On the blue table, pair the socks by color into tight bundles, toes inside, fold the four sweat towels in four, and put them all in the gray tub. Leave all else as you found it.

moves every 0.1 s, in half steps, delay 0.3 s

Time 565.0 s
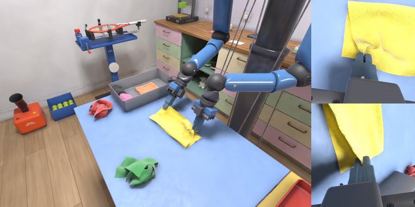C538 R510644423446572456445430454002e594580505 L542645385472594481444500583002e638584396

R480484486 L468480478500498500500
R477484486 L468482478
R478484485 L468482478
R481486488 L474486484
R490492493 L486494489
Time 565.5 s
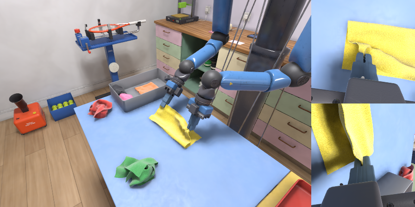C538 R505640420447572455445430454002e592581502 L534639379472594481444500583002e631584396

R500502500 L501504499
R510510507 L514512508
R519516512 L526520516
R523520514 L531524519
R522522515 L529526519
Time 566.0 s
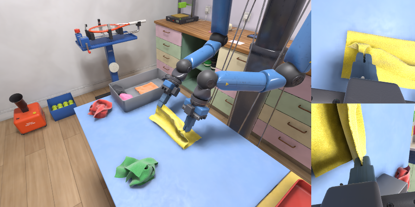C538 R504640419447572455445431453002e591582500 L532639378472594481444500583002e628584395

R519522512 L523526517
R516522510 L519526512
R513520510 L517524511
R511516508 L516520510
R511512508 L510516507
